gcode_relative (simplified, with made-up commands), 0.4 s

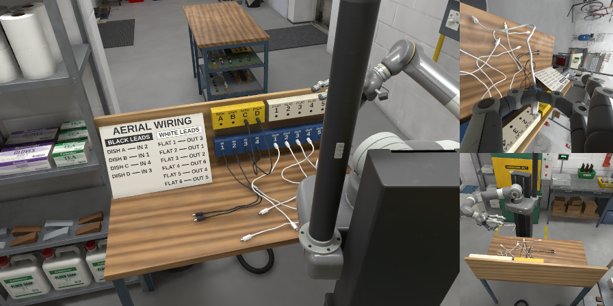R 486 26 352, -21 78 -59, -15 57 81, 0, tips 0 -12 159, 30 95 176, 0 9 160, -30 95 176. Base. Camera -558 301 944, 80 7 -59, 5 -100 -4

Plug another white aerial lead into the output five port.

G91 G1 X63.3 Y-18.6 Z-96.3
